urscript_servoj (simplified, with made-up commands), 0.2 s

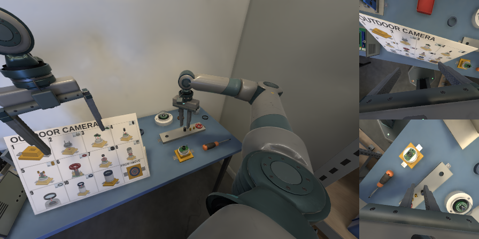R joints 88 77 -79 118 94 -98 -65, 476 -454 113, 0 1 -100, 96 28 0, 30. L joints 113 14 -85 96 -66 97 -95, 522 -20 289, 0 0 -100, 0 -100 0, 128. Torso joints 670. Base. Camera 117 -63 550, 57 -56 -60, -70 -72 0
right: servoj([1.5323, 1.3374, -1.3842, 2.0546, 1.6361, -1.7038, -1.1345])
right: rq_move(195)
left: servoj([1.9757, 0.2431, -1.4904, 1.6842, -1.1592, 1.6948, -1.6583])
left: rq_move(0)
set_torso([0.670])
set_base([0.000, 0.000, 0.0000])

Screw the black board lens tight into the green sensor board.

right: servoj([1.5139, 1.3241, -1.3850, 1.9340, 1.6012, -1.6945, -1.4545])
set_base([0.000, 0.000, 0.0001])
